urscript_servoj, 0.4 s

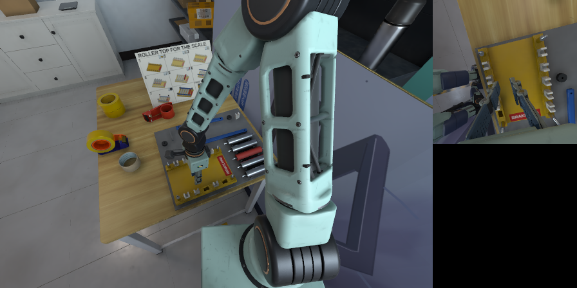R joints -3 32 31 133 -34 21 -49, 319 195 84, -2 7 -100, 93 36 1, 29. Torso joints 328. Camera -7 130 735, 59 -3 -80, -6 -100 0
servoj([-0.0539, 0.5577, 0.5336, 2.3297, -0.5988, 0.3596, -0.8601])
rq_move(201)
set_torso([0.328])

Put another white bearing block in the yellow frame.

servoj([0.0501, 0.7333, 0.5719, 1.9687, -0.6064, 0.6039, -1.0991])
